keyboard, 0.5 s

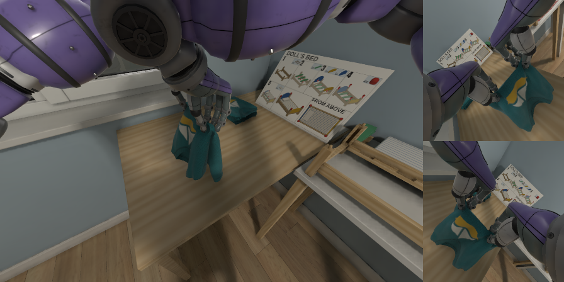R -8 191 270, 1 100 2, 63 -2 78, 3, tips 15 33 125, 22 50 126, 7 52 126, -12 48 121. L -59 193 355, 2 100 1, -98 2 -20, 2, tips 15 -34 125, 22 -51 126, 4 -51 126, -13 -47 121. Base. Head -12 42. Camera 1187, 0 67 74, 100 0 0

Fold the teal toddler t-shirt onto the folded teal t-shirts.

R> x3 L> x2 B 51 -59 2.7
